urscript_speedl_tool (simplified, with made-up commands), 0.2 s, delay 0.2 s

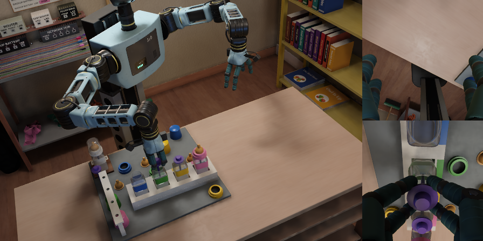R -195 942 898, 0 100 -1, -38 1 92, 10, tips 19 -14 130, 19 12 130, -19 14 130, -19 -13 130. L 137 854 1249, 0 100 0, -60 0 -80, 112, tips 19 66 131, 19 -66 131, -19 -66 131, -19 66 131. Base. Camera 1107, -7 64 76, 99 11 0

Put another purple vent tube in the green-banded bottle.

right: speedl(in_tool([-0.001, -0.002, 0.009, 0.00, 0.00, 0.00]), a=5)
right: rq_move(222)
right: set_thumb([0.001, -0.021, 0.006])
right: set_index([0.000, 0.028, 0.007])
right: set_middle([0.000, 0.027, 0.006])
right: set_ring([0.000, -0.032, 0.005])
left: speedl(in_tool([0.000, 0.000, 0.000, 0.00, 0.00, 0.00]), a=5)
left: rq_move(0)
left: set_thumb([0.000, 0.000, 0.000])
left: set_index([0.000, 0.000, 0.000])
left: set_middle([0.000, 0.000, 0.000])
left: set_ring([0.000, 0.000, 0.000])
set_base([0.000, 0.000, 0.00])
